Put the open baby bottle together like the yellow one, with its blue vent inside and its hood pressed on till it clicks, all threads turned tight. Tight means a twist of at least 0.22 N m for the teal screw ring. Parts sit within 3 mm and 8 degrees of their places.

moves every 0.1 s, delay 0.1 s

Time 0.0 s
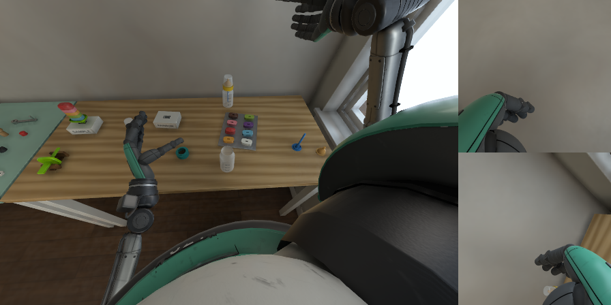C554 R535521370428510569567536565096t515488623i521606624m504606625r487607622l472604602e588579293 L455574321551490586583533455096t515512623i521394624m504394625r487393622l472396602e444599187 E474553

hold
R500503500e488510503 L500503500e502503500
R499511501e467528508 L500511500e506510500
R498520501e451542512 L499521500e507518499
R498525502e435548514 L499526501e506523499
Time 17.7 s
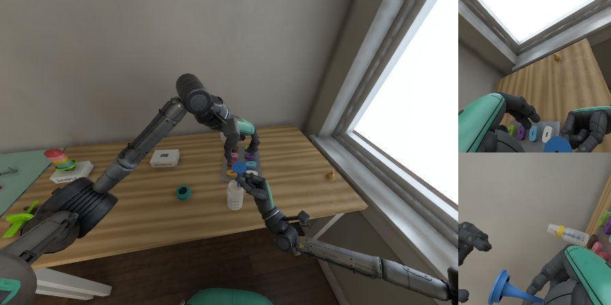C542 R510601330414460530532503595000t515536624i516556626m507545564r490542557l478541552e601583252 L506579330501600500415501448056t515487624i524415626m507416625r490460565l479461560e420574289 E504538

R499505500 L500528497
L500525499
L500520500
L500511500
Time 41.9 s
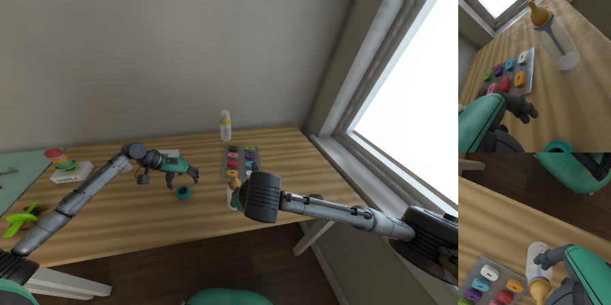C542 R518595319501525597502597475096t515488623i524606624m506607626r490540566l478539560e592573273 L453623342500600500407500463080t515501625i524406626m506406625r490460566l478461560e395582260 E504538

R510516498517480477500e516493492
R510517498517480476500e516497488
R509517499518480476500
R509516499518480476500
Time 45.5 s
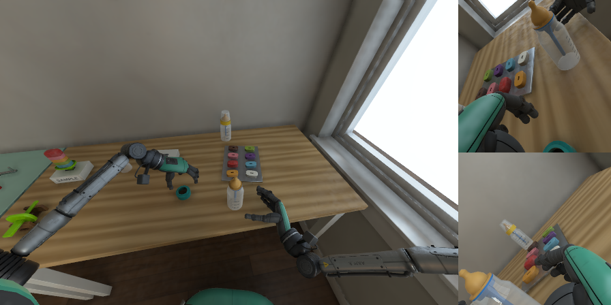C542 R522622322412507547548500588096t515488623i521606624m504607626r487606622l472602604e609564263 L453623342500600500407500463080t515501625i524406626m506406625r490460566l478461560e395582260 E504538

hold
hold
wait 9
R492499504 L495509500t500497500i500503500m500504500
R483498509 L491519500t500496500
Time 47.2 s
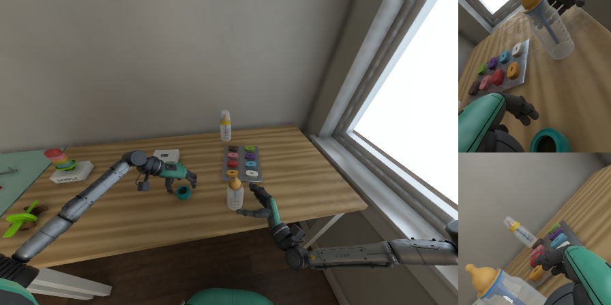C542 R513622327412507547547500588096t515488623i521606624m504607626r487607622l473603603e602568268 L450634342501600500407500463071t515496625i524409626m506410625r490460566l479461559e397584258 E504538

R474501514 L500511500t500501500m500499500r500500501
R474501513e479507514 L500504500m500499500
R477501511 Lm500499500
R483501509
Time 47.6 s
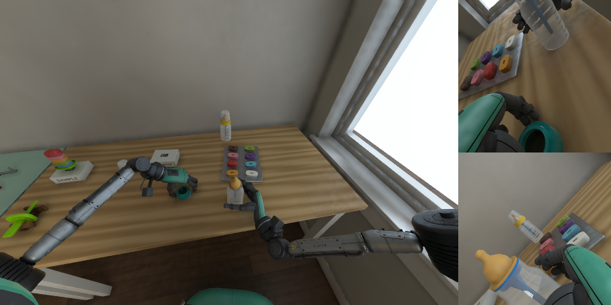C542 R502622332412507547547500588096t515488623i521606624m504607626r487607622l472603603e594571274 L450638342500600500407500463071t515496625i524410626m506410625r490460566l479461560e398585258 E504538

R491501505
hold
hold
hold
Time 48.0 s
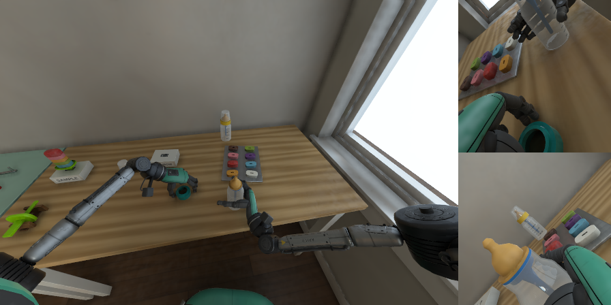C542 R499623334412507547548500588096t515488623i521606624m504607626r487607622l472603603e592572274 L450638342500600500407500463072t515497625i524410626m506410625r490460567l479461560e398585258 E504538

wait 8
Rt500511502i500495501m500494500r500495500l500496502 Lt500496500i500504500m500505500
Ri500489501m500488500r500489500
Ri500493501m500489500r500489500l500496502 Li500504500m500505500
Ri500495500m500496500r500495500l499497501 Lt500497500i500504500m500505500
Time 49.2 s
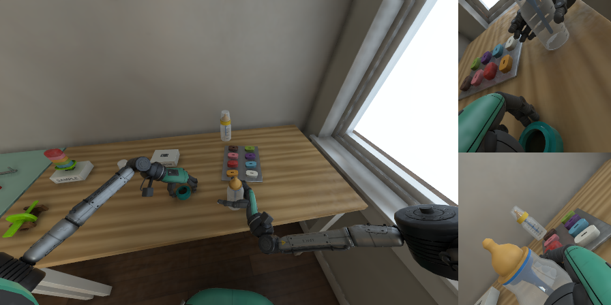C542 R499623334412507547548500588086t515497624i521597626m504598626r487599622l473597606e592572274 L450638342500600500407500463065t515494625i524413626m506414625r490460567l479461560e398585258 E504538

Rt500503500i500499500r500498500 Lt500497500i500504500m500505500
Rt500511501i499494501m500499500 Lt500496500i500504500m500505500
Rt500502500i500499500m500499500 Li500504500m500505500
Rt500509501i500495501m500496500 Lt500496500i500505500m500505500
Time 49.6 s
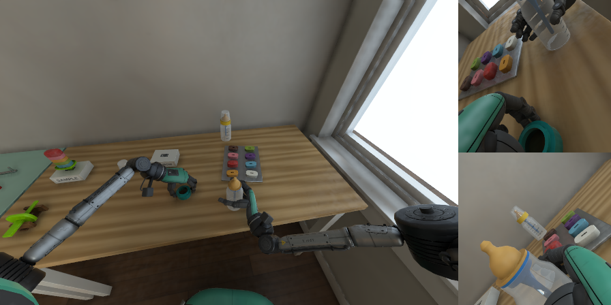C542 R499623334412507547548500588075t515504625i521593626m504596626r487595622l473592608e592572274 L450638342500600500407500463057t515490625i524418626m506419626r490460567l479461560e398585258 E504538

Rt500494499i500502499m500499500 Lt500501500i500505500m500500499
Li500501500m500499500
Lt500489499i500504499m500505499r500500498l500500499
Lt501477497i499509499m500511498r500500497l500500497
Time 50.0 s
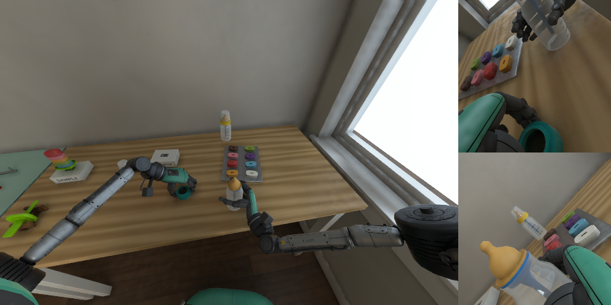C542 R499623334412507547548500588078t515501625i521594625m504594626r487595622l473592608e592572274 L450638342500600500407500463056t515492625i524421626m506420625r490460567l479461560e398585258 E504538

Lt502469494i499514497m500515496
Lt502471495r500500497l501500497
L500494500499499499500t502470494i498516497m500517496r500500497l501499498
L500484500497496498500l501499498
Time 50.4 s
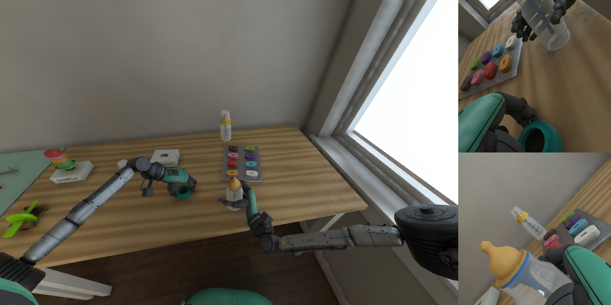C542 R499623334412507547548500588080t515499624i521594625m504594626r487595622l473592608e592572274 L450638342500600500407500463051t515488624i524422625m506422625r490460563l479461556e398585258 E504538

L500473501493490496500r500500497l500500498
L502466501489484495500
L504463501485480494500t502469494i499515498r500499497l500500498
L507463500484479494500
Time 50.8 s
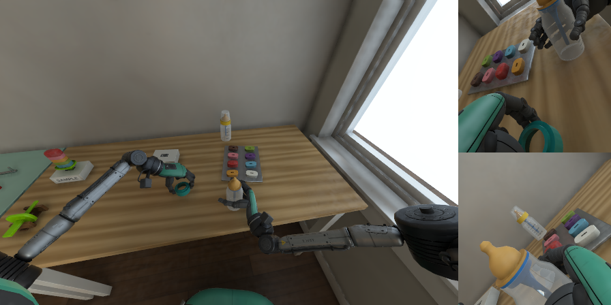C542 R499623334412507547548500588080t515499624i521594625m504594626r487595622l473592608e592572274 L451627342506599489414500449051t515489624i524422625m507422625r490460560l479460554e396583260 E504538

L511464499483478496500
L514466499483477497500r500499498l500499498
L518468498483476499500
L520471497484476501500
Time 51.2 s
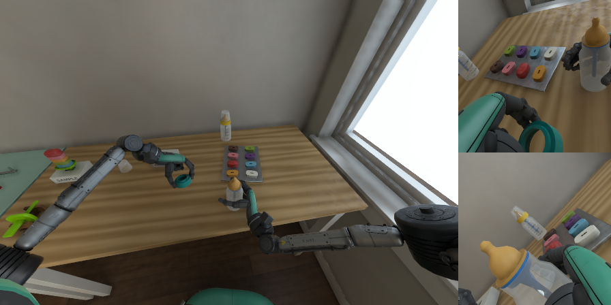C542 R499623334412507547548500588080t515499624i521594625m504594626r487595622l473592608e592572274 L456613341518594471433490426051t515489625i524422625m507422625r490459557l479459552e397581264 E504538

L523473496485476504500r499499499l500499499
L526474496487475506500
L528475495489475508500
L530476494492475510500
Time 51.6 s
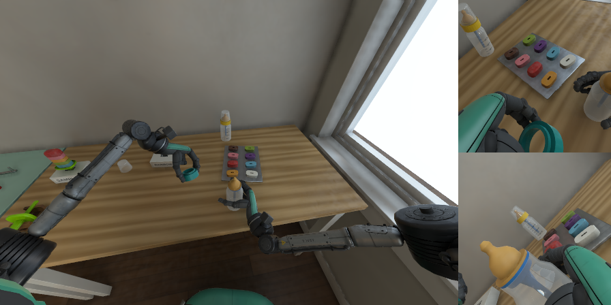C542 R499623334412507547548500588080t515499624i521594625m504594626r487595622l473592608e592572274 L467601339524588460467468411051t515489625i524422625m507422625r490458556l478458551e401580271 E504538

L532479493495475512500
L534481493498475513500
L534482492501475514500e528492529
L535484491504476514500e526484531
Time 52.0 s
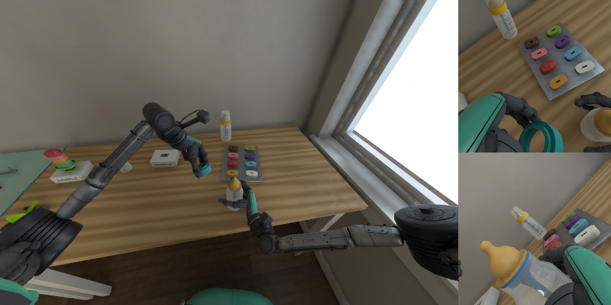C542 R499623334412507547548500588080t515499624i521594625m504594626r487595622l473592608e592572274 L478594336523590463500462407051t515489625i524422625m507422625r490458556l478458551e411578281 E504538

L535487491506476515500e527478532
L537489491508477514500e530471534
L539493490510477513500e529455537
L540500489512478512500e530440538
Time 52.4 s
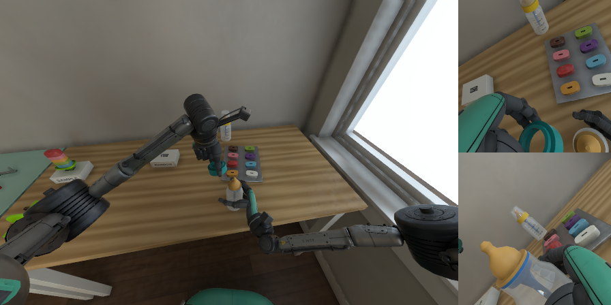C542 R499623334412507547548500588080t515499624i521594625m504594626r487595622l473592608e592572274 L492590333513597478537475410051t515489625i524422625m507422625r490458556l478458551e422566295 E504538

L533511491512478511500e534442531
L523523493512480510500e535461519
L512529496509485507500t503469494r500499500e527479510
L505528498505493503500e514489504
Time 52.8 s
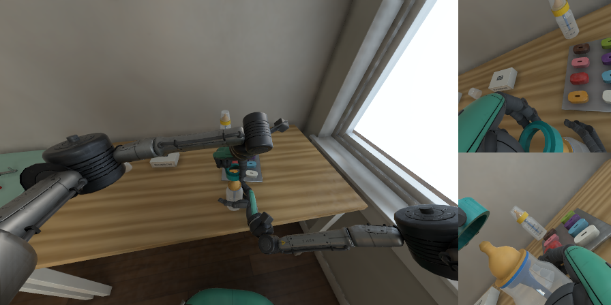C542 R499623334412507547548500588080t515499624i521594625m504594626r487595622l473592608e591572274 L503595331501600497563497423051t515489625i524422625m507422625r490458556l478458551e435549304 E504538

L500521499e504495502
L499510500e500497500
hold
hold
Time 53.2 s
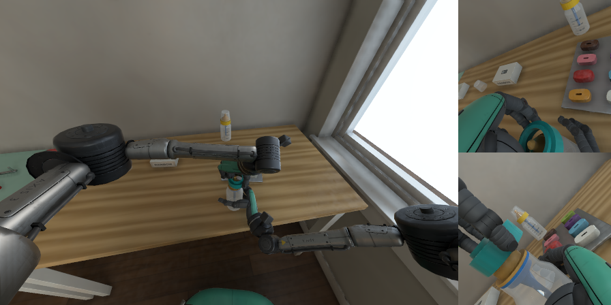C542 R499623334412507547548500588080t515499624i521594625m504594626r487595622l473592608e592572274 L504603331500600500566500425051t516489625i524422625m507422625r490457556l478458551e436547304 E504538

hold
hold
L498501499499500501500
L497503499e500496501
L496504498498500501500e500494501
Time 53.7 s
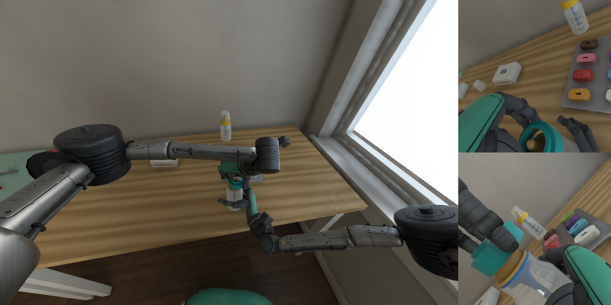C542 R499623334412507547548500588080t515499624i521594625m504594626r487595622l473592608e592572274 L503603331500600499566500425051t516489625i524422625m507422625r490457556l478458551e436547304 E504538

L497504498499500501500e500493501
L498505499499500501500e501494501
L499506499e502495501
L499506500e501495501
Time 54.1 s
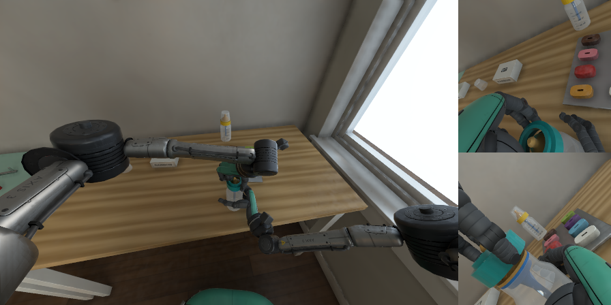C542 R499623334412507547548500588080t515499624i521594625m504594626r487595622l473592608e592572275 L502605330498600497566499425051t516489625i524422625m507422625r490457556l478458551e436545305 E504538

L500505500e502495501
L500506500e502496501
L500506500e502496501
L500506500e502495501
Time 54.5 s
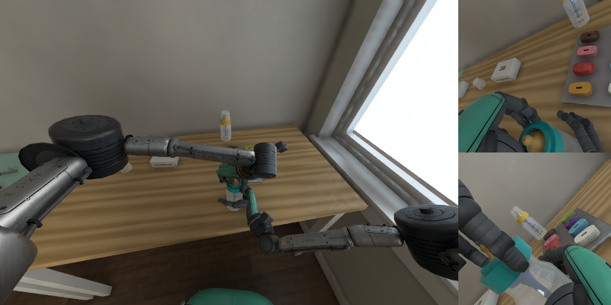C542 R499623334412507547548500588080t515499624i521594625m504594626r487595622l473592608e592572274 L502607330498600497566499425051t516489625i524422625m507422625r490457556l478458551e437543305 E504538

L501504500e502496501
L500502499
hold
hold
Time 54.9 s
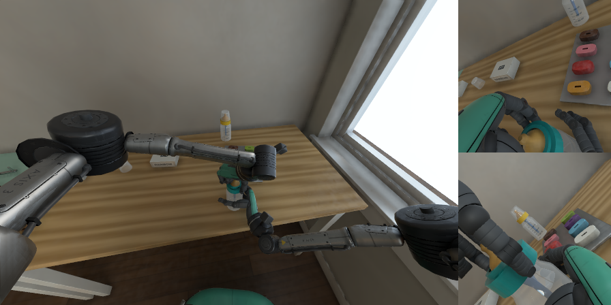C542 R499622334412507547548500588080t515499624i521594625m504594626r487595622l473592608e592572275 L502608330498600498566499425051t516489625i524422625m507423625r490457556l478458551e437541306 E504538

hold
R499500499t500505500i500494500m500495500r500495500l500494501
R498500498l500494501
Rt500505500i500494500m500495500r500495500l500498501 L500501500
Rt500505500i500494500m500495500r500495500l499504499
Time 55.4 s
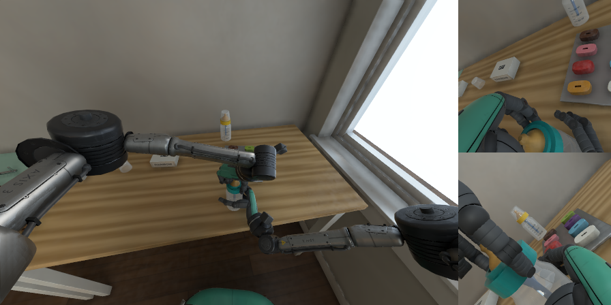C542 R499623334412507548548500588071t515503624i521589625m504590626r487591622l473586610e592572274 L502608330498600498566499425051t516489625i524422625m507422625r490457556l478458551e437541305 E504538

Rt500505500i500494500m500495500r500495500
Rt500505500i500494500m500495500r500495500
Rt500505500i500495500m500495500r500495500
Rt500505500i500495500m500495500r500495500
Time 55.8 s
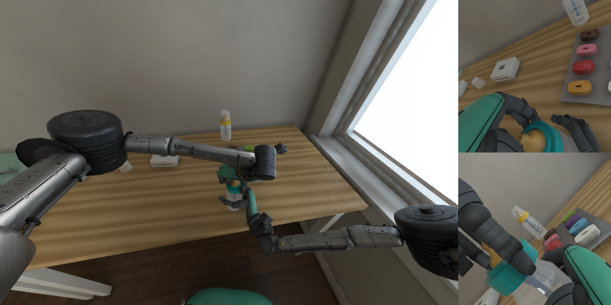C542 R499623334412507547547500588058t515509624i521581625m504584626r487584622l472590609e592572275 L502608330498600498566499425051t516489625i524422625m507422625r490457556l478458551e437541306 E504538

Rt500505500i500495500m500495500r500495500
Rt500504500i500495500m500495500r500495500
Rt500504500i500495500m500495500r500495500
Rt500504500i500495500m500494500r500495500
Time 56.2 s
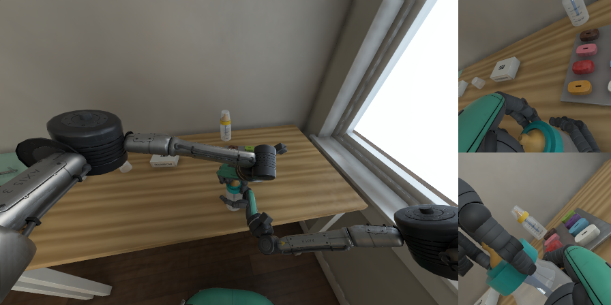C542 R499623334412507547548500588048t515514624i521576625m504578626r487579622l472590609e592572275 L502608330498600498566499425051t516489625i524422625m507422625r490457556l478458551e437541306 E504538

Rt500504500i500495500m500494500r500495500
Rt500499500i500496500m500494500r500495500
Rt500498500i500501500m500494500r500495500
Ri500501500m500494500r500495500
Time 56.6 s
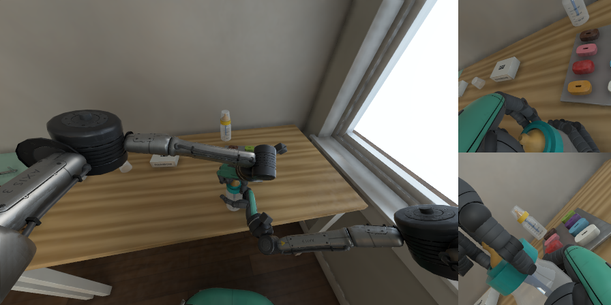C542 R499623334412507547548500588041t515515624i521572625m504570626r487572622l472591609e592572275 L502608330498600498566499425051t516489625i524422625m507422625r490457556l478458551e437541306 E504538

Rm500494500r500495500
Rm500494500r500495500 L500501500500507500500t503463491i498518497m499519494
Rm500494500r500495500 L500501500500520500500t503461490i498519496
Rm500494500r500499500 L501502500500535500500
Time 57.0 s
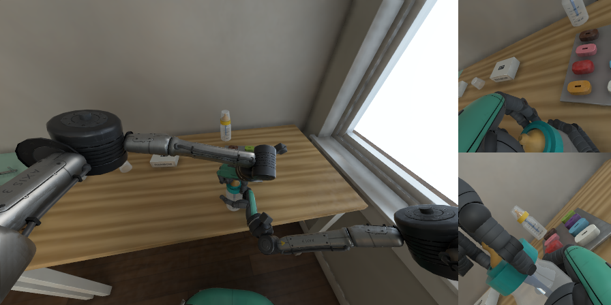C542 R498623334412507547548500588039t515514624i521573625m504563626r487567622l472591609e592572274 L502608330498600498561499421051t516489625i524422625m506423625r490457556l478458551e435540305 E504538

Rm500494499 L500502500499547500500e464485494
Rt500502500m500499499r500499499 L500502500499553500500m500519494
Rt501516498i500493499m500497498r500497499 L500502500499556500500e457483488
Rt502530494i500486497m500493497r500496499l500499500 L501502499499556500500
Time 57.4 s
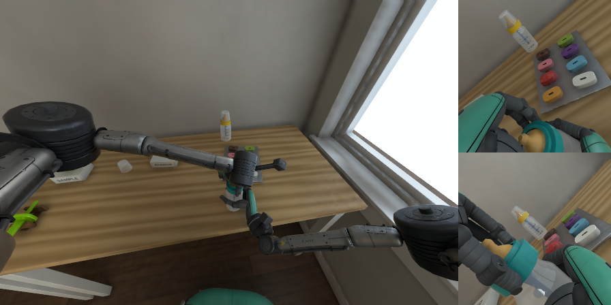C541 R499623334412507547547500588034t515517624i521572625m504560625r487566622l472591609e591572275 L503609331497600498494498400051t516489625i524422625m506423625r490457556l478458551e421535303 E504538

Rt503536489i500482495m500490495r501495499l500498501 L501502499499557499500
Rt502531490m500489495r501494498l500496501 L500502498499554499500e469488485
Rt502528492m500489495r501493498 L499503498500549499500
R501499501l500498501 L500503498499545500500e496477496
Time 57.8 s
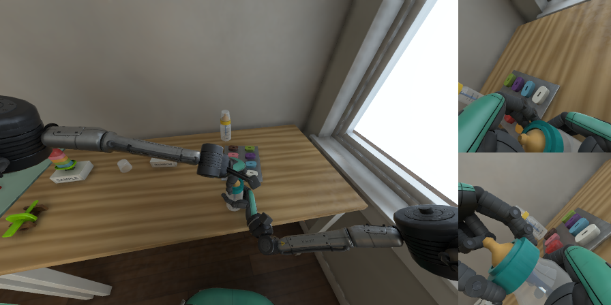C542 R498623334412507547548500588023t516525622i521567623m504558624r488565621l472588609e591572274 L503609330497600500435498424051t517488625i524422625m506423625r490457556l478458551e409529297 E504538

Rt502526493 L500503498499540500500
L499502499499536500500
L499502499500533500500e498511500
Rl501499500 L499502499500535500500e495531500
